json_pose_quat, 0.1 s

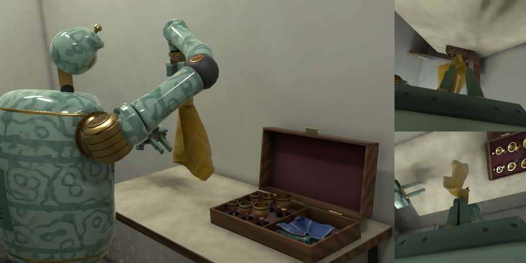R 482 -16 364, 2 -1 -100, -3 -100 0, 2. L 508 170 157, -1 -89 -46, 100 -1 0, 25. Base. Camera -420 -1295 586, 58 79 -21, 79 -61 -8
{"right": {"position": [0.482, -0.016, 0.364], "rotation": [0.003, 1.000, -0.015, 0.009], "gripper": 0.002}, "left": {"position": [0.508, 0.170, 0.157], "rotation": [0.366, 0.608, 0.602, -0.367], "gripper": 0.025}, "base": [0.000, 0.000, 0.000]}

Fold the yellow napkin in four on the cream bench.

{"right": {"gripper": 0.000}, "left": {"position": [0.512, 0.160, 0.163], "rotation": [0.371, 0.607, 0.586, -0.388]}}
